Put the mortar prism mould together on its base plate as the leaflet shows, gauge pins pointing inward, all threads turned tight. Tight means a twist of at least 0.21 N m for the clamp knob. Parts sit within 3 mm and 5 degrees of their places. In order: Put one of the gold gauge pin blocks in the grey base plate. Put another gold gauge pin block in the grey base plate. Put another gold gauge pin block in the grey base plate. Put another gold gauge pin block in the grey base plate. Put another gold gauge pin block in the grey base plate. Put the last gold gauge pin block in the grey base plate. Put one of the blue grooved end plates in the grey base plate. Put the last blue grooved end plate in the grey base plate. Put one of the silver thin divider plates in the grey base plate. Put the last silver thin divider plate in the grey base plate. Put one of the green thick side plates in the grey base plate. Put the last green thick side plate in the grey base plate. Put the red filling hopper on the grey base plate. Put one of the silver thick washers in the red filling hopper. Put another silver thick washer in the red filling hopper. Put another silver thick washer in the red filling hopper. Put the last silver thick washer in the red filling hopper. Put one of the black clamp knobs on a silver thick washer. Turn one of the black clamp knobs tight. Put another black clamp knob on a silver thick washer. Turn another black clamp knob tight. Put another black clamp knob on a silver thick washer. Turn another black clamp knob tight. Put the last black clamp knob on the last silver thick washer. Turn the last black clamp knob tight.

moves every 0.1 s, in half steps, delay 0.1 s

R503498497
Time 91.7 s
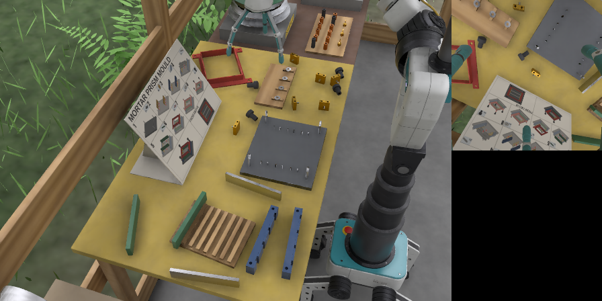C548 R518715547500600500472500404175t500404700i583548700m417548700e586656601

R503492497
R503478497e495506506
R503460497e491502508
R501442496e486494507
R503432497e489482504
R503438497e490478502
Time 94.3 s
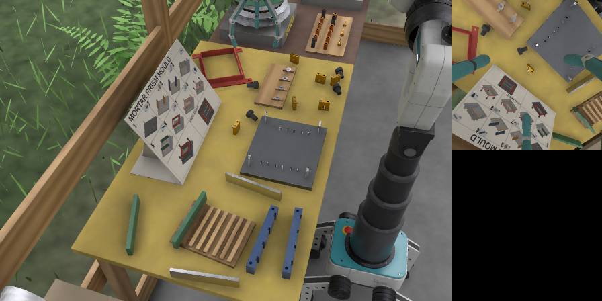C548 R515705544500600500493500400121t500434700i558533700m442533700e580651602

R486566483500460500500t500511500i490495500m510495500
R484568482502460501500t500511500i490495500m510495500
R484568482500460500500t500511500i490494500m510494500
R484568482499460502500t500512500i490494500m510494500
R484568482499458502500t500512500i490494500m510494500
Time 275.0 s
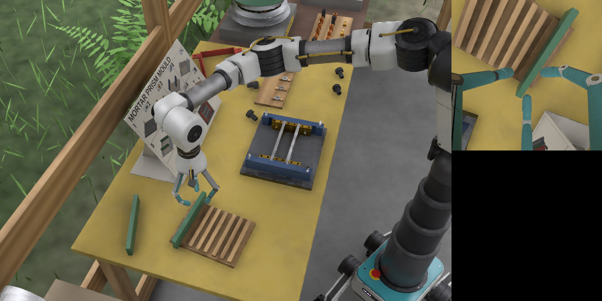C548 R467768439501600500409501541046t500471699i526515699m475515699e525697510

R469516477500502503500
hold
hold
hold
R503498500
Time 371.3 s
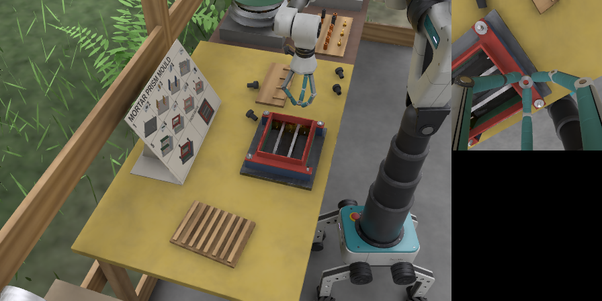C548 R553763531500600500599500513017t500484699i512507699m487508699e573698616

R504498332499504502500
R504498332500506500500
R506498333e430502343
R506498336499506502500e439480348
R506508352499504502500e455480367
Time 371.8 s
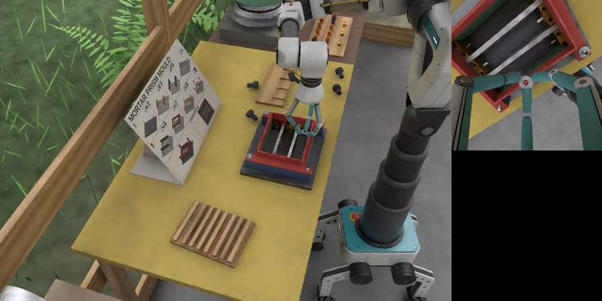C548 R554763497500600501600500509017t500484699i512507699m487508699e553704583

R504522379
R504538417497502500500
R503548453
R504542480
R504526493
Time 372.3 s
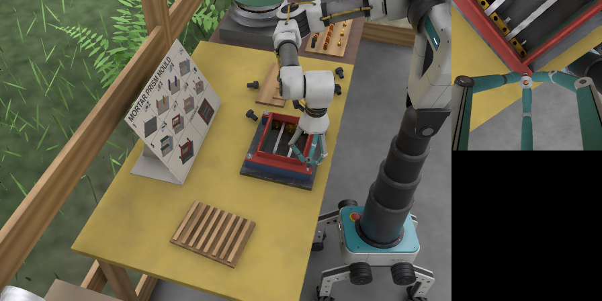C548 R554768473500600500600500507017t500484699i512507699m487508699e547703562

hold
hold
hold
hold
R503502500502500501500
R503504500
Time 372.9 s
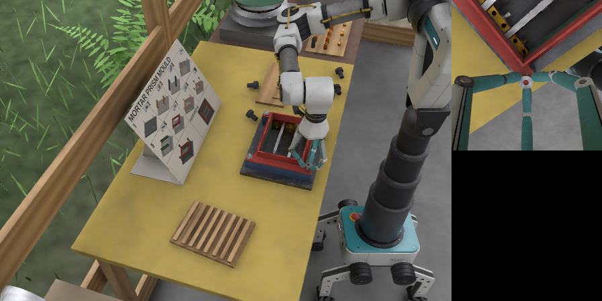C548 R554772473500600499600500507017t500484699i512507699m487508699e548705562

R503506500503500500500
R502508501503500500500
R502510501i494496498m505495498
R501512498
R501514498
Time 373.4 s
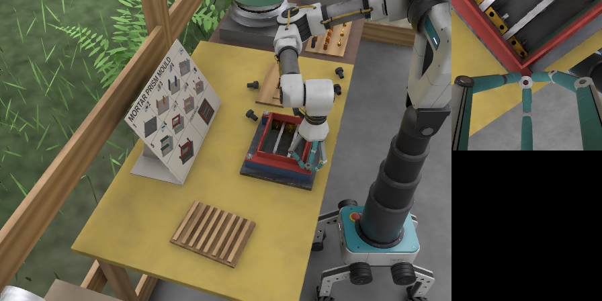C548 R555774473500600501600500507017t500484699i512507699m487508700e548706561

R501514498
R501510498
hold
hold
hold
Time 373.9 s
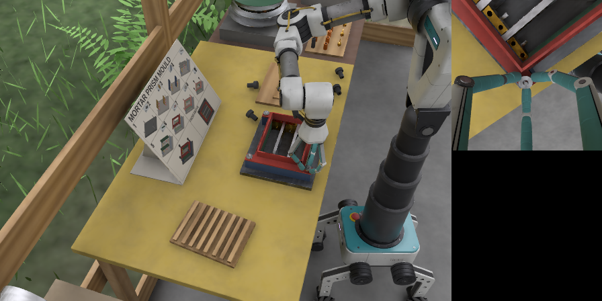C548 R554776473500600501600500507017t500484699i512507699m487507700e548707561

Rt500503499i496497498m505497498
Rt500501500i499499500m502499500
Rt500499500i501500500m499500500
Rt500499500i501501500m499501500
Rt500498500i502501500m498501500
Rt500498500i502501500m498501500
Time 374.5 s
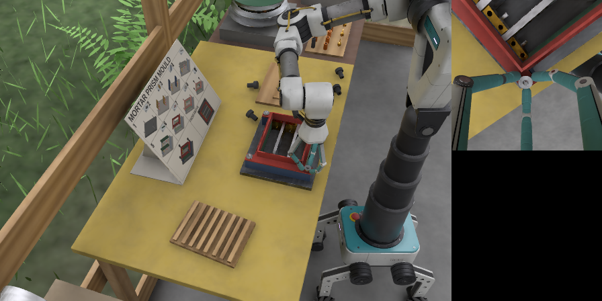C548 R554776473500600501600500507020t500483700i513508699m485508700e548707561

Rt500495500i506503500m495503500
Ri505503500
hold
hold
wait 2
R503476497
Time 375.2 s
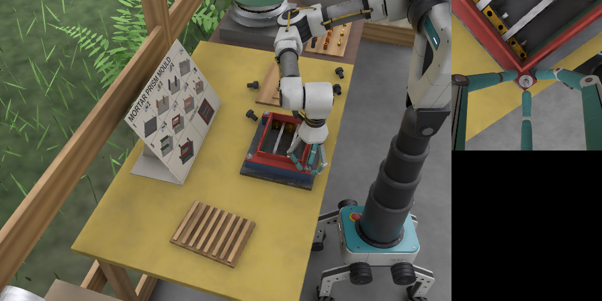C548 R554776473500600501600500507032t500477700i519511700m480511700e548707561

R500454503500498500500
R488430521498482499500
R473422548494460495500t500498500i502501500m498501500
R453438578489434491500t500492500i507504500m494504500
R440464604485416490500m494504500
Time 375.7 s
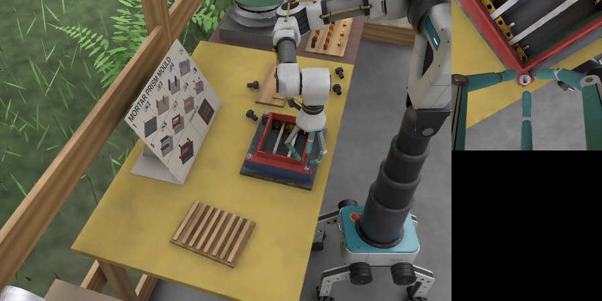C548 R552766478501600499598499520035t500476700i520512700m479512700e547702565

R430486619482404490500
R428496625478400492500
R428498625477398494500
R428500622474398497500
R428498622472398500500
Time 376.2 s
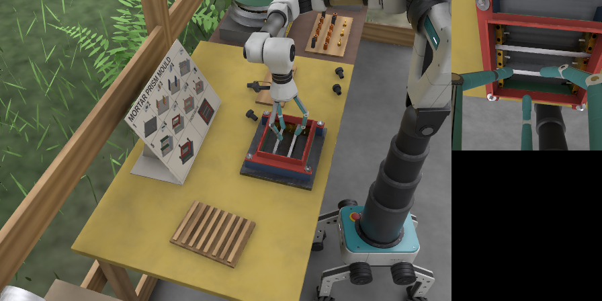C548 R538763502512599489563501577048t500469700i526515700m474515700e555698592

R428500622469398500500
R429500623466400503500
R428500622465400505500
R429500623462402508500
R429500623460402511500
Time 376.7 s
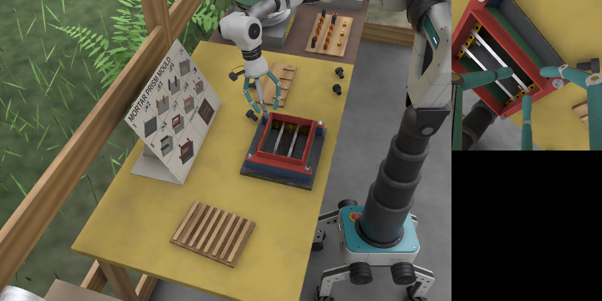C548 R523763527523595479497522597048t500469700i526515700m474515700e565698608

R429504623459404512500
R433514616460410514500
R447542589469430513500
R466570560477450509500
R484578531488472505500
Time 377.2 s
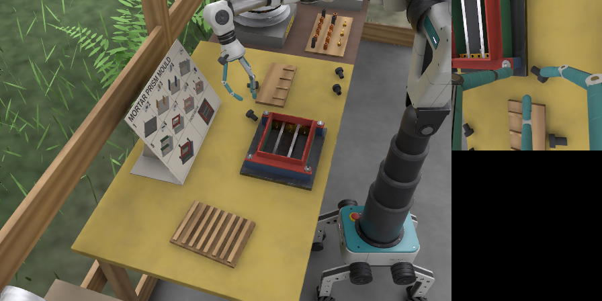C548 R509767550532590470442544569048t500469700i526515700m474515700e567699610

R495570512
R500544503
hold
R501504498500500503500
hold
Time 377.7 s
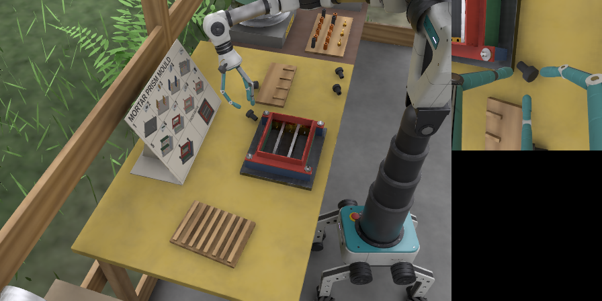C548 R508778553533589469436545562048t500469700i526515700m474515700e567704607

hold
hold
R508510494
R513526487
R518540484502500501500
R520546483
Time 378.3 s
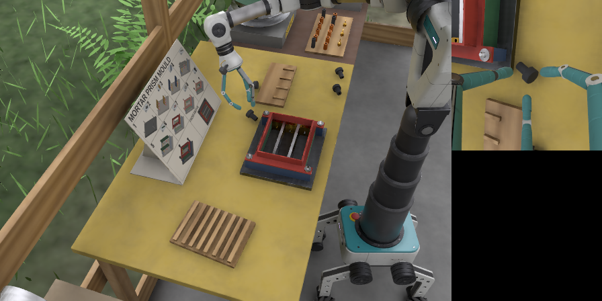C548 R509780552533589469435545562048t500469700i526515700m474515700e567704608

R520544483
R518538484
R515526489
hold
hold
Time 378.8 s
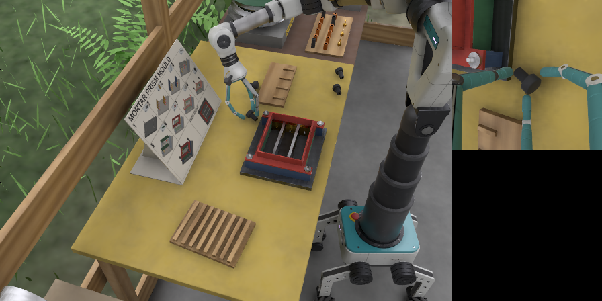C548 R512789549533590470435544562048t500469700i526515700m474515700e569708607

hold
hold
Rt500503500i497499500m503498500
Rt500506500i495497500m505497500
hold
Rt500506500i496497500m505497500
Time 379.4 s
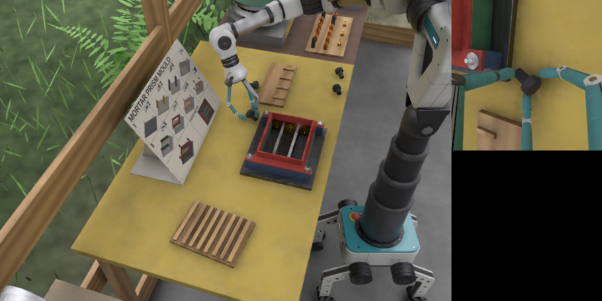C548 R512789549532590470435544562039t500474700i523513700m477513700e569709607

Rt500506500i495497500m505497500
Rt500506500m505497500
Rt500506500i499500500m501500500
Rt500502499i497499499m503499499
Rt500508497i488494496m512493496
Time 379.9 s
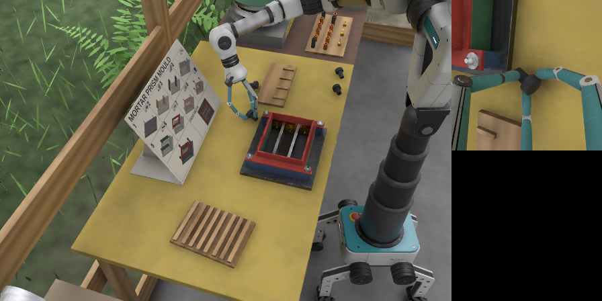C548 R512789549532590470435544562030t500482700i520511700m480511700e569709607

R501498498t500514495i478488492m522487492
R501496498t500518494i473485489m527485489
R501484498m527487489
R501470498i474488489m527489489
R501458498t500513495i473488489m527490489
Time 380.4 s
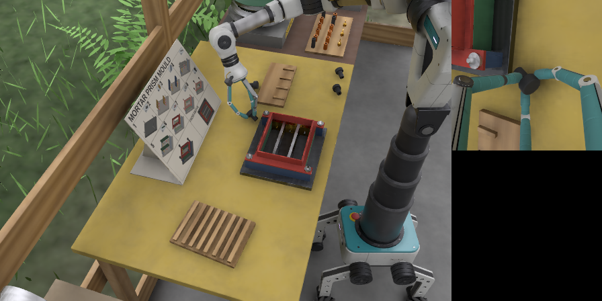C548 R512788549533590470435544562022t500487698i518509699m482508699e569709608

R503454497t500512496m528490489
R503466497i474489490
hold
Ri473490490m527490490
hold
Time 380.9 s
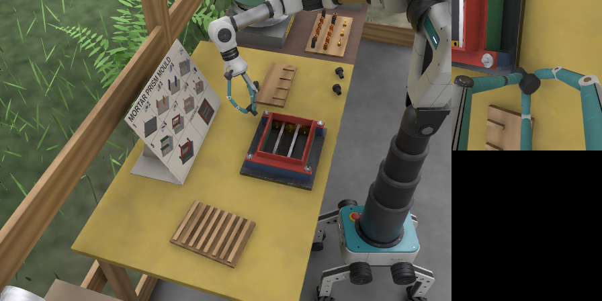C548 R512782549532590470435544562022t500487697i519509699m483509699e569706609

Rm527491490
hold
R504496498502498507500t500511497i472490490m528492490
R508494499507494519500
R517490501513488537500
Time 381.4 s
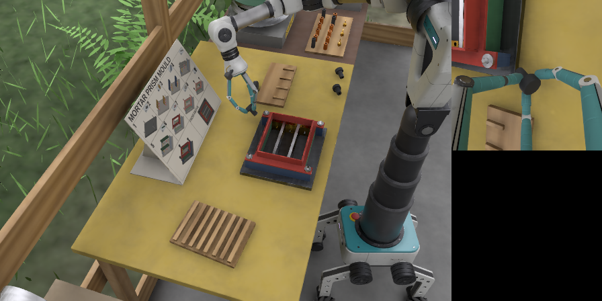C548 R512782549531590470434543562022t500488697i519510700m483509699e569706609

R524488502521480553500i471491489m528492489
R530486501526474563500
R534488500532470568500
R533490498535468568500t500509497m529492489
R533492498538468567500
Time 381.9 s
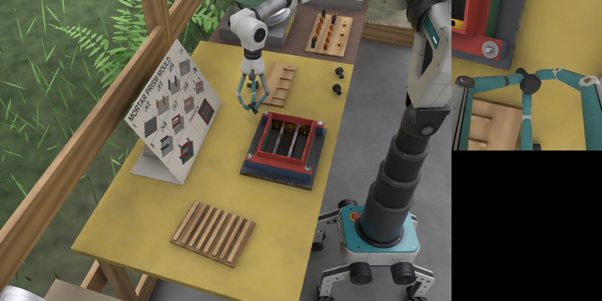C548 R515781552496599489416502554022t500488697i518510700m483510699e579701621

R533496498542470566500
R533504498544470563500
R528514497542474558500t500507498i470491489
R521522497536480548500
R514526496526486534500m529492489
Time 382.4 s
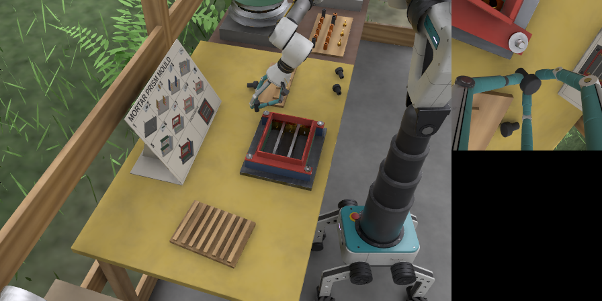C548 R518782554452587512417451528022t500488698i518510700m483510699e584699626

R508528499516492518500
R504524498508496509500t500507498
Ri470492488m530493489
Rt500506498
hold
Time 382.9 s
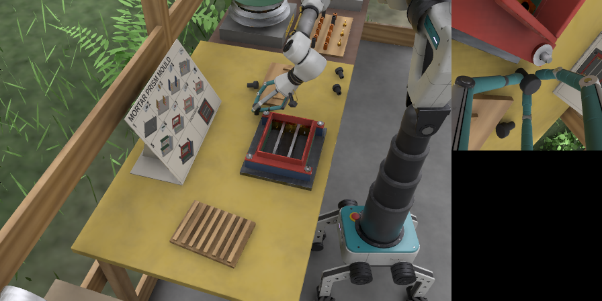C548 R518787554442579517423439519023t500488698i518511700m483510699e584704624

Ri469492488
R501498498
Rt500505498
hold
Rt500503499i484496495m516497495
Rt500501500i500500501m500500501
Rt500499500i501501500m499501500
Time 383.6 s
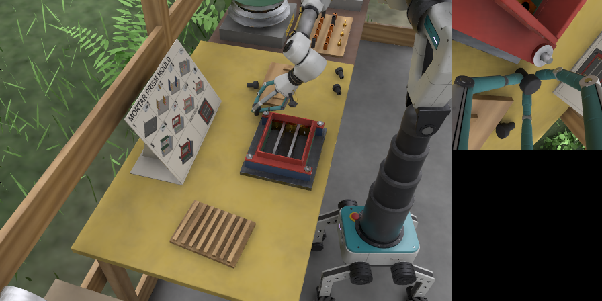C548 R518787554442579517423439519023t500488697i519511699m483510699e584704624

Rt500498500i501501500m499501500
Rt500497500i501501499m499501499
Rt500497500i501501499m498501499
Rt500489501i506504500m494504500
Rt500487501i507504500m493504500
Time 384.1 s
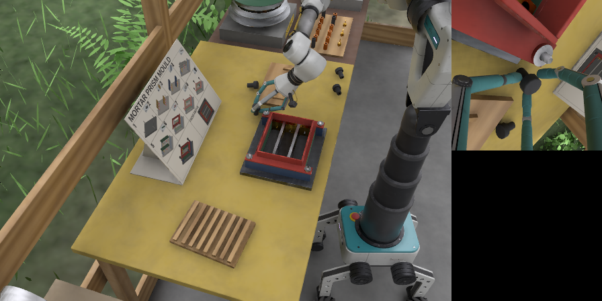C548 R518787554442579517423439519029t500484698i521512699m480512699e584704624

Rt500489501i504502500m495502500
hold
Rt500498501
Rt500499501
R501494498499500494500
R497488500496500483500
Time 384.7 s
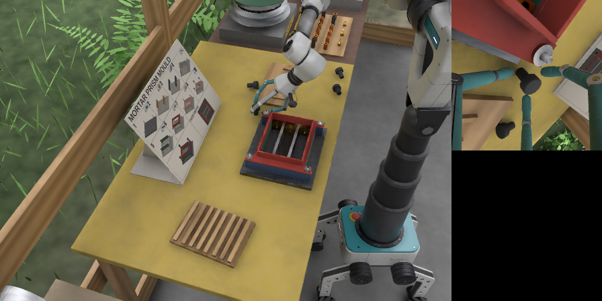C548 R518787554442579517423439519048t500470700i527515699m473515699e584704624

R493484502491500467500
R487484503487500450500
R485486503481500438500
R482486500479500431500
R483488499478500435500
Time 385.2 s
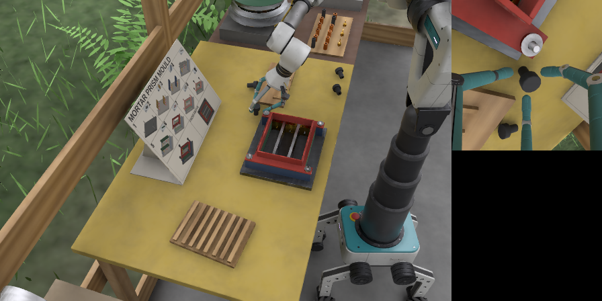C548 R518786555463592512410462522048t500470700i527515699m473515699e582700624

R486488499481500445500
R491492498486500460500
hold
hold
hold
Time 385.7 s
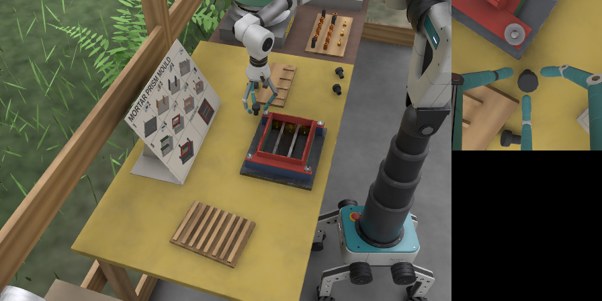C548 R517785554499600501403499524048t500470700i527515699m473515699e576699619

hold
R500498497
R497498497
hold
hold
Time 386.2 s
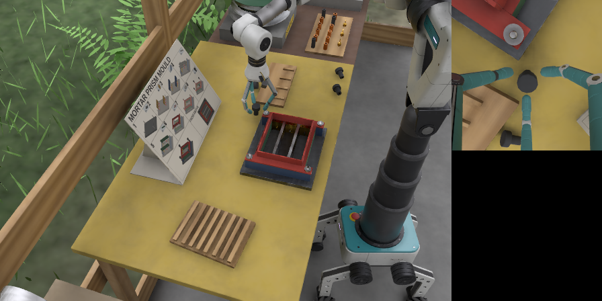C548 R517785554500600500403500524048t500470700i527515699m473515699e576699619

hold
Rt500503500i498499500m502499500
Rt500506500i496498500m504498500
Ri496498500m504498500
Rt500506500i496498500m504498500
Rt500506500i496498500m504498500
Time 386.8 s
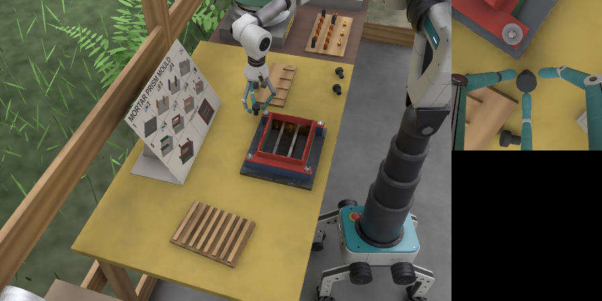C548 R517785554500600500403500524039t500476700i523513699m477513699e576699619

Rt500506500i496498500m504498500
Rt500506500i496498500m504498500
Rt500506500i496498500m504498500
Rt500502499i499499499m502499499
Rt500512495i485491494m515491494
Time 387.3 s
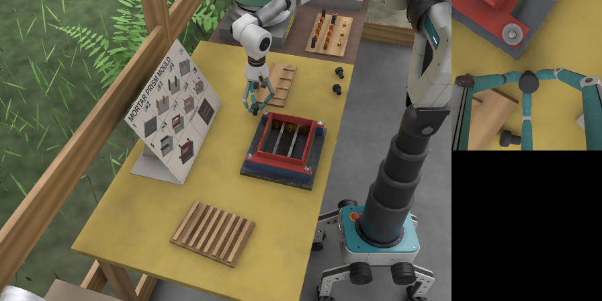C548 R517785554500600500403500524028t500483700i519512700m481512700e576699619

Rt500522490i471483487m529483487
Rt500529487i463478482m537478482
hold
Rt500526490i463478482
R501494498t500525490m537477482
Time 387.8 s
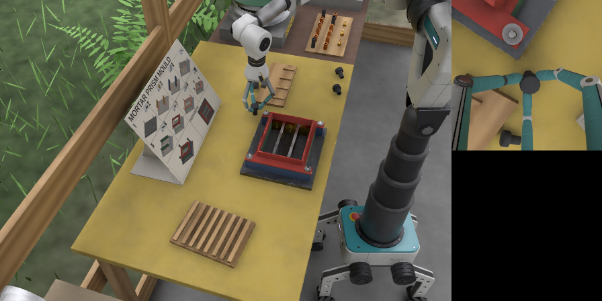C548 R517785554500600500403500524024t500487697i518511699m483511699e576699619

R501476498
R501452498
R503414497
R502386488500498500500
R499384455500490500500
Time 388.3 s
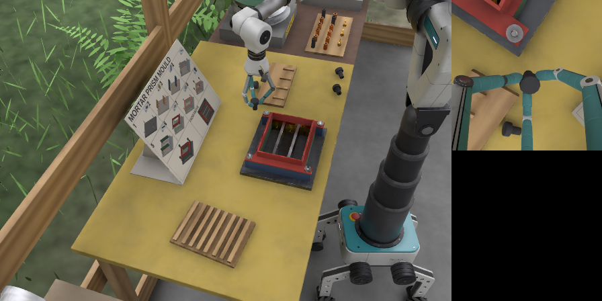C548 R517776554499600500403499524024t500487698i518511699m482511699e576696620

R492404413500478500500
R487440375500468500500
R483468351499462502500m538478482
R485488339500460503500
R483494335499458504500
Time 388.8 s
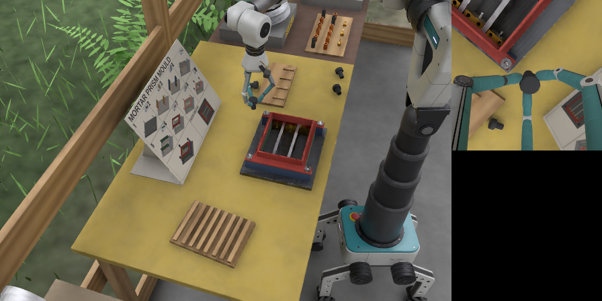C548 R514761534499600500400499506024t500487698i518511699m483511699e565691610

R483498335499458504500t500525491i462479482
R483498338499458504500
R485500345500460503500
R487502359500464503500
R491510391499472502500
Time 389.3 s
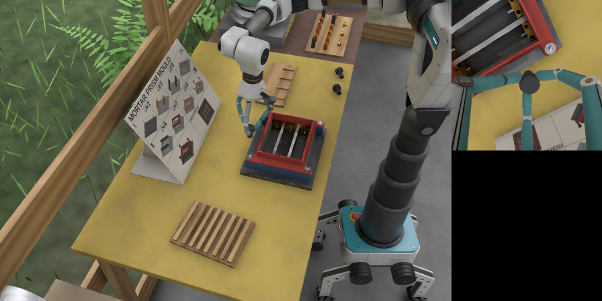C548 R510761500497600499403497477024t500486698i518511699m483511699e550692584

R495516428497482503500t500525490m538479481
R499514463
R500508484499496502500
R502502494
hold
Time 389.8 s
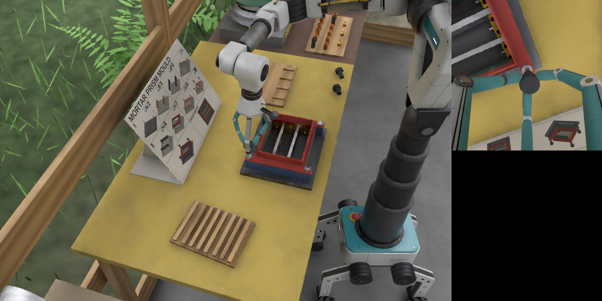C548 R509764488497600498406496466024t500486698i518511699m483511699e546693572

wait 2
R503500500
R504504498i462480481m538480481
R504508498
R504508498
R504508498
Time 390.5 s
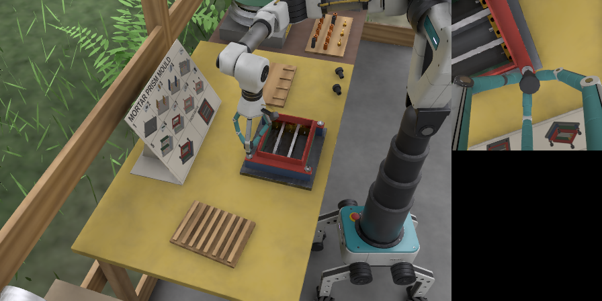C548 R509765488497600498406496466024t500486698i518511698m483511699e547693571

R504506498
R501506498
hold
R501502496
R504500495
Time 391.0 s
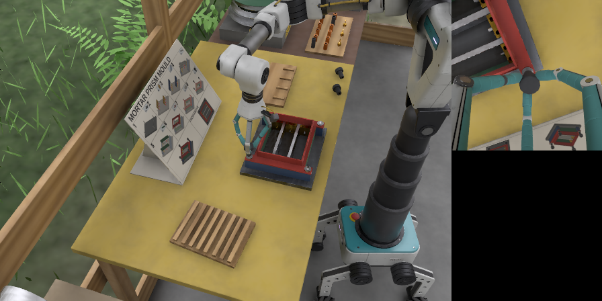C548 R509767488497600498406496466024t500486698i518511698m483511699e547694571

R507500495t500524491i461481481m539480481
R507500498
R507500501
R502500504498500499500
R499500502
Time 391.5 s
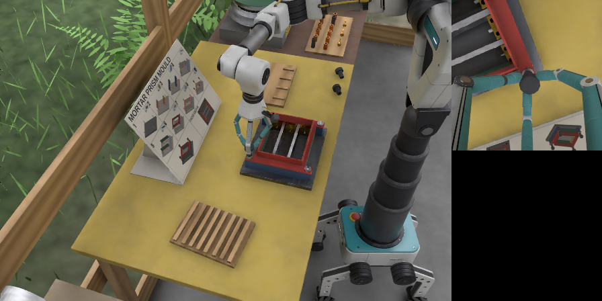C548 R510767488496600498406496466024t500486698i517512698m483511699e547694571

R498500499
R501500496
R501502496
R503502497
hold
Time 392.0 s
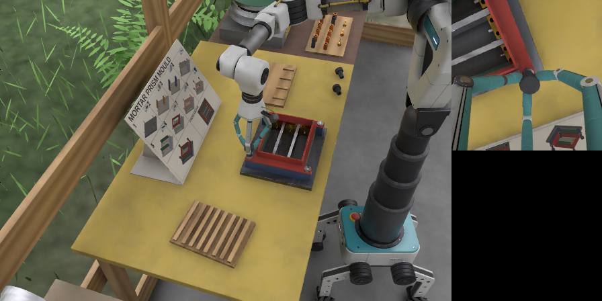C548 R510767488497600498406497466024t500486698i517512698m483511699e547695572

hold
R497498495503544497500
R494498492505590494500
R494500492505628494500
R495500493503644497500
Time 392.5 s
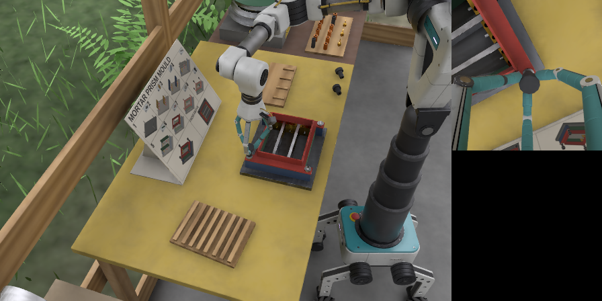C548 R510768488498600499401498485024t500486698i518510698m483511698e547695570

R495500496500652500500i461483482m539482481
R496500499499654502500
R497500500500656503500
R499500502502656501500
R499500502502656501500
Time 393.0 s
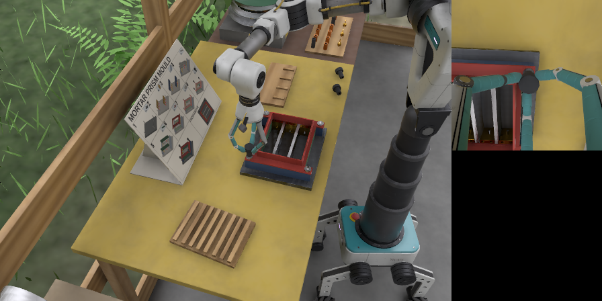C548 R509768487500600500438500579024t500485698i518510698m483510698e547698568

R500500503500656500500
R502500504500656500500
R502500504500656500500e508528499
R505500504502656501500
R505500504502656501500i460485482
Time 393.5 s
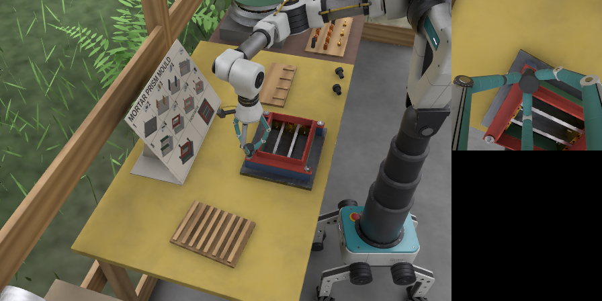C548 R508768487500600500543500590024t500485698i518510698m484511698e548702567

R507500504502654501500
R509500502500654500500
R509500502500654500500e511534493
R508500499500656500500i459485482m538481482e512536489
R510500498500656500500e506520492
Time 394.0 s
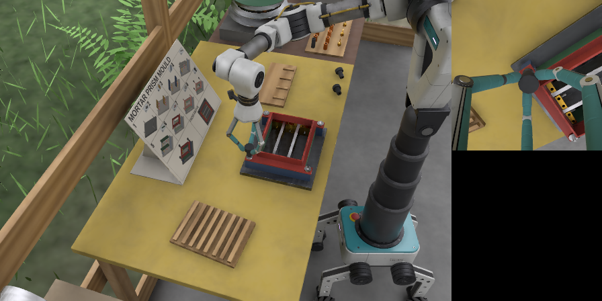C548 R508768488499600500600501503024t500485699i518510698m483510698e549707567

R510500498500656500500e502510494
R509500495500654500500e502508494
R508500494500654500500e500502497
R506500492500654500500e501506496
R506500492500646500500
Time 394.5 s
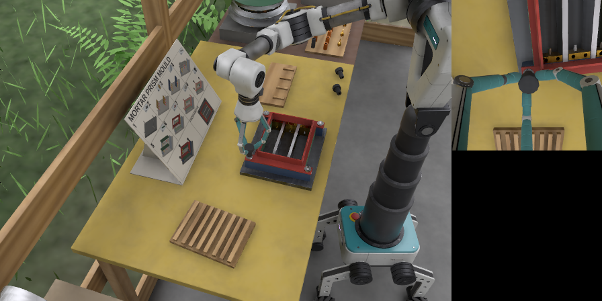C548 R508768489499600500547501412024t500485698i517510698m483510698e550710566

R505500491500606500500
R505500491500560500500
hold
hold
hold
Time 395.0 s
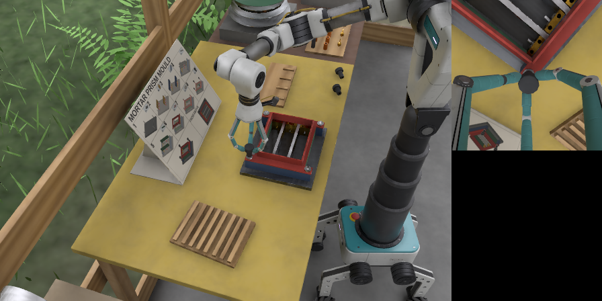C548 R509768489500600501481501402024t500485699i517510698m483510698e551712565

hold
Rt500513496i479492493m520491493
Rt500501500i500500501m500500501
Rt500499500i501501500m499501500
Rt500499500i501501500m499501500
R502500494t500500499i501502499m499502499
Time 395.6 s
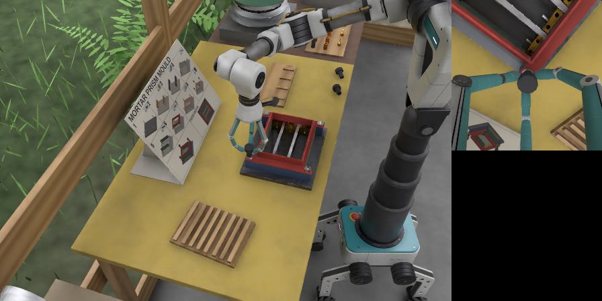C548 R509768488500600501480501402029t500481699i519510699m480510699e551712564

Rt500500499i502502500m499502500
Rt500494499i504503500m496503500
Rt500493500i503501501m497502501
Rt500493501i502501501
Rt500498501
